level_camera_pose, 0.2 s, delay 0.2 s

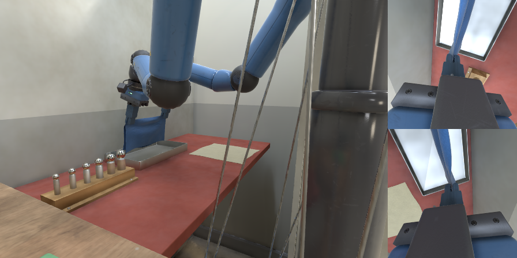R -134 112 1018, -27 95 15, -83 -31 46, 3. L -239 112 832, -27 95 15, 83 31 -46, 2. Base. Camera 1082, 0 17 99, 100 -1 0
R466528505473595515417469546003 L440528458473595515583531454002 B500500500

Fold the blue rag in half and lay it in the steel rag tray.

R454528515467593518419463545002 L428529469468593518581537455000
